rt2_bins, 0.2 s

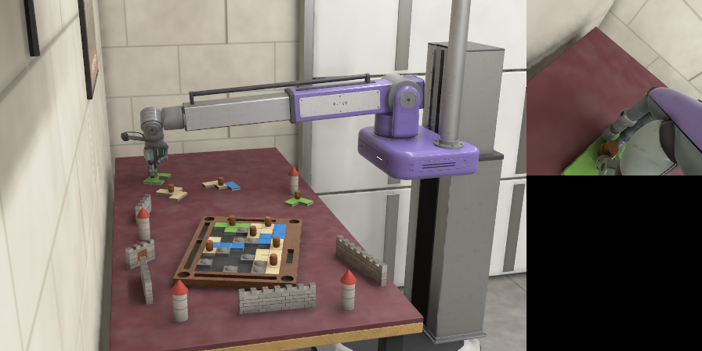R 832 -189 30, 0 0 -100, -12 -99 0, 15, tips 15 32 122, 23 64 123, 6 59 123, -9 31 79, -18 32 70. Base. Camera 928 1827 672, -22 -92 -32, -97 23 -1

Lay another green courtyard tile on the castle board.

0 128 128 130 128 128 128 255 129 134 126 128 126 127 128 126 127 129 127 125 129 127 124 128 128 128
